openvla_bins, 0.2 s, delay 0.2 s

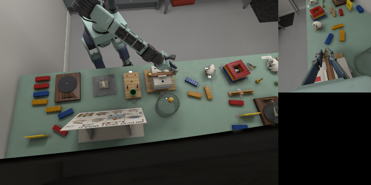R 233 -153 1003, 66 20 73, 12 93 -36, 16. Base. Camera 1028, 3 -36 -93

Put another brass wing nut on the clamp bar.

128 129 131 128 128 128 24 128 128 128
